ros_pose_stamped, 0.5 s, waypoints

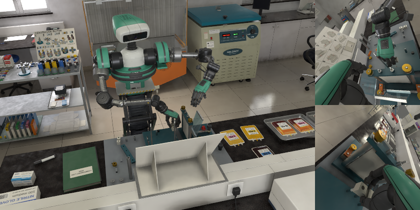R 420 182 135, 17 -1 -99, 4 100 0, 17, tips 15 30 124, 24 62 126, 6 62 126, -10 42 56, -22 42 51. L 431 345 310, 0 0 -100, -50 86 0, 96, tips 15 12 123, 21 -106 124, 4 -106 125, -13 -107 122, -28 -104 102. Base. Camera 1816 -171 1187, -84 15 -52, 21 98 -4
right_pose: {position: {x: 0.4195, y: 0.1815, z: 0.1351}, orientation: {x: 0.018, y: 0.996, z: -0.003, w: 0.086}}
right_gripper: {position: 0.0167}
right_thumb: {thumb_x: 0.0149, thumb_y: 0.0300, thumb_z: 0.1241}
right_index: {index_x: 0.0240, index_y: 0.0616, index_z: 0.1256}
right_middle: {middle_x: 0.0060, middle_y: 0.0619, middle_z: 0.1255}
right_ring: {ring_x: -0.0100, ring_y: 0.0419, ring_z: 0.0563}
right_little: {little_x: -0.0217, little_y: 0.0415, little_z: 0.0509}
left_pose: {position: {x: 0.4313, y: 0.3454, z: 0.3098}, orientation: {x: -0.261, y: 0.965, z: 0.002, w: 0.003}}
left_gripper: {position: 0.0960}
left_thumb: {thumb_x: 0.0150, thumb_y: 0.0120, thumb_z: 0.1231}
left_index: {index_x: 0.0211, index_y: -0.1057, index_z: 0.1242}
left_middle: {middle_x: 0.0040, middle_y: -0.1062, middle_z: 0.1253}
left_ring: {ring_x: -0.0125, ring_y: -0.1069, ring_z: 0.1215}
left_little: {little_x: -0.0281, little_y: -0.1044, little_z: 0.1022}
base: {forward: 0.0000, left: 0.0000, turn_left: 0.000}

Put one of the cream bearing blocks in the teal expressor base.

right_pose: {position: {x: 0.4335, y: 0.1934, z: 0.1045}, orientation: {x: -0.002, y: 0.996, z: 0.001, w: 0.086}}
right_gripper: {position: 0.0021}
right_thumb: {thumb_x: 0.0172, thumb_y: 0.0480, thumb_z: 0.1186}
right_index: {index_x: 0.0223, index_y: 0.0513, index_z: 0.1223}
right_middle: {middle_x: 0.0057, middle_y: 0.0525, middle_z: 0.1211}
right_ring: {ring_x: -0.0105, ring_y: 0.0414, ring_z: 0.0569}
right_little: {little_x: -0.0211, little_y: 0.0407, little_z: 0.0515}
left_pose: {position: {x: 0.4311, y: 0.3448, z: 0.3101}, orientation: {x: -0.261, y: 0.965, z: 0.001, w: 0.003}}
base: {forward: -0.0001, left: -0.0001, turn_left: 0.000}
